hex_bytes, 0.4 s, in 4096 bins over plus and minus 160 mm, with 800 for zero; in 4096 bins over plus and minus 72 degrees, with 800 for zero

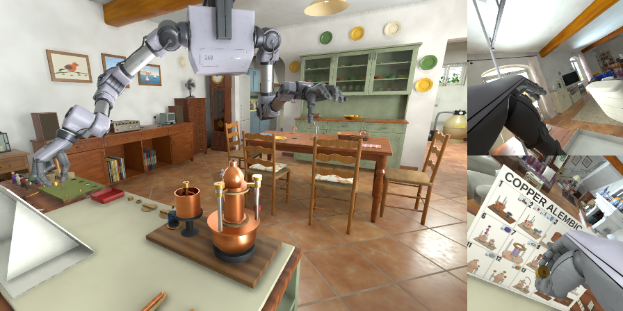R -585 253 697, 0 100 0, -64 0 -77, 20, tips 15 29 124, 22 64 125, 5 64 125, -12 42 56, -28 39 51. L 288 41 767, -10 71 -70, -30 65 70, 96, tips 15 12 123, 26 -105 124, 5 -106 125, -16 -106 122, -40 -102 103. Base. Camera 467, 0 25 97, 100 1 0

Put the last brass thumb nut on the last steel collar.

BFB94464B80380A6AEF377F08057FF8007F17FF8008008007FE8127F77FC8117F8800800800800800800000800800800800800800800800800800800800800800800800800800
